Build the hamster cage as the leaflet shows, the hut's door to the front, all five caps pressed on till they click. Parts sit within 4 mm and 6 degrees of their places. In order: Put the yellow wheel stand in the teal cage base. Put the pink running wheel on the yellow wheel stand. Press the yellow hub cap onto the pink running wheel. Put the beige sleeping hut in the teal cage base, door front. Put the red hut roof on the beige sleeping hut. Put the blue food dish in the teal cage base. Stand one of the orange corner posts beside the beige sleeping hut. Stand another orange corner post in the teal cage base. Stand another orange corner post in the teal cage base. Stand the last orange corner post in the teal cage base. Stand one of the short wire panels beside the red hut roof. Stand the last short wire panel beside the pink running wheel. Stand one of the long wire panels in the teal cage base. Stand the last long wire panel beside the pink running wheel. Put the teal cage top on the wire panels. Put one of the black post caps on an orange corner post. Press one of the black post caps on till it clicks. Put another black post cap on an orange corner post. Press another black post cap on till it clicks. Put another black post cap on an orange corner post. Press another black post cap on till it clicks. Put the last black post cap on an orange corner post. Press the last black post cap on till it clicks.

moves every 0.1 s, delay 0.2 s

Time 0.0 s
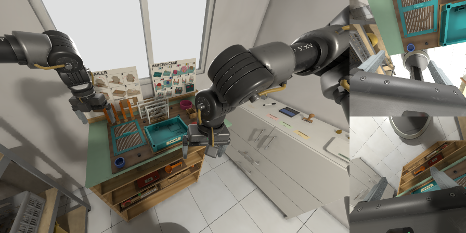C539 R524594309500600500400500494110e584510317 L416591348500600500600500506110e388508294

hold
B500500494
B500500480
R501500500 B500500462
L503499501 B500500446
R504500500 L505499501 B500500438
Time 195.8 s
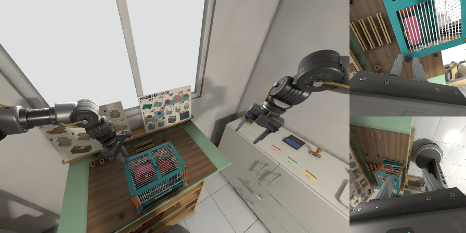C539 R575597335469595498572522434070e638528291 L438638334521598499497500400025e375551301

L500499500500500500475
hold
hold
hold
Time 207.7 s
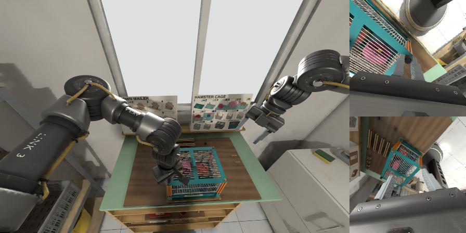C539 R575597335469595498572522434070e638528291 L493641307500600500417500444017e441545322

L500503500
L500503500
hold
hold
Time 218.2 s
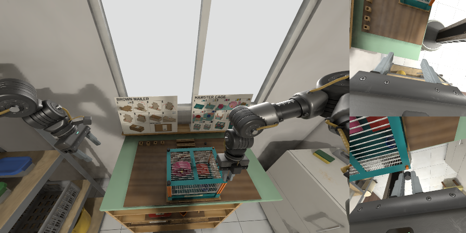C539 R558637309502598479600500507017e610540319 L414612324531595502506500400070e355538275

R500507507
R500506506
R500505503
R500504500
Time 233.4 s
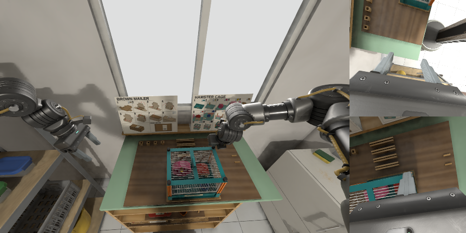C539 R555639357498591541600500506000e611549320 L414611325531595502506500400070e355538275

hold
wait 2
R502504500
R502495500498501501500
R504481498497503502500e506484495
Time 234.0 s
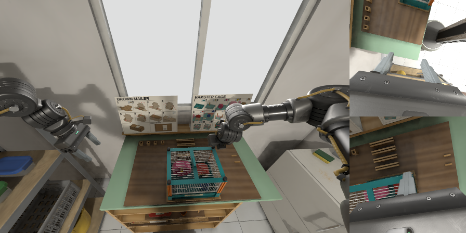C539 R555639357498591542600500506000e611549321 L414611325531595502506500400070e355538276

R506467495496506505540e511474490
R512464485491512510540
R518468476487518515540
R524473472483523517540
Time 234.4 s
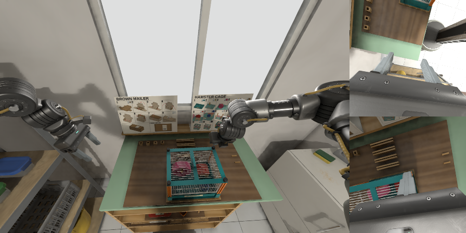C539 R556634355497592539600502503000e612544317 L414612324531595502506500400070e355538274

R526475471480525518538
R526475472478526517500
R524475472478525515500
R521476474480522512500
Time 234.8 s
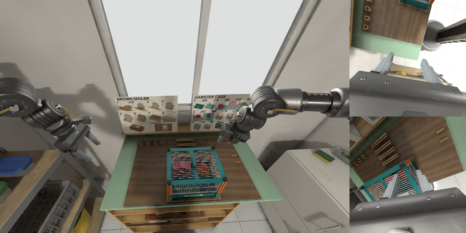C539 R564622346485596522594520473051e627539307 L414611325531595502506500400070e355538275

R517480477483519509500
R512486484487513506500
R508491491491508504500
R504496496495504502500
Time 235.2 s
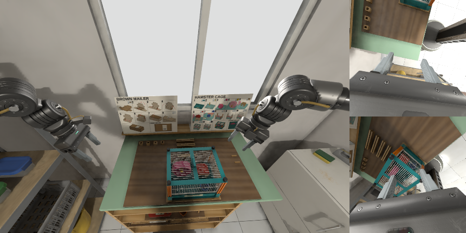C539 R572613337473596503577524441060e638539295 L414611324531595502506500400070e355538275

R502499499
hold
hold
hold
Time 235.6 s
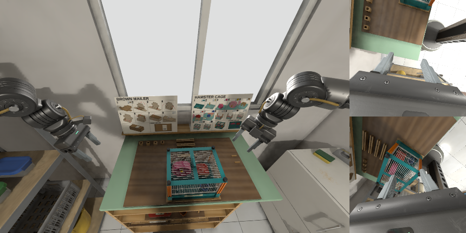C539 R574611334469595498572522434060e640539293 L414611324531595502506500400070e355538275

hold
hold
hold
hold
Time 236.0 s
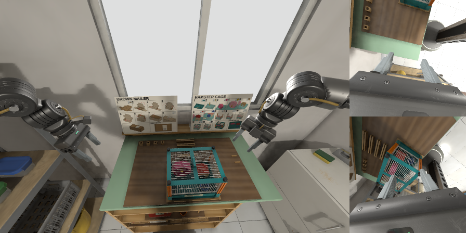C539 R574611334469595498572521434060e640539293 L414611324531595502506500400070e355538275

hold
hold
hold
hold
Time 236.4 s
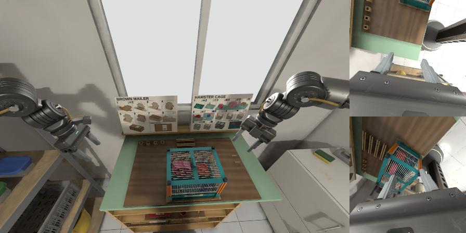C539 R574611334469595498572521434060e640539293 L414611324531595502506500400070e355538275

hold
hold
hold
hold
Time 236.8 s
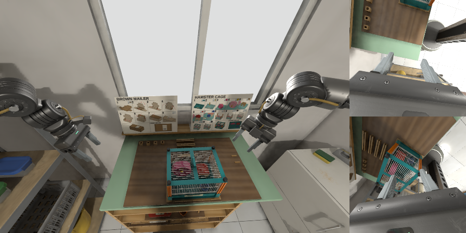C539 R574611334469595498572521434060e640539293 L414611324531595502506500400070e355538275

done
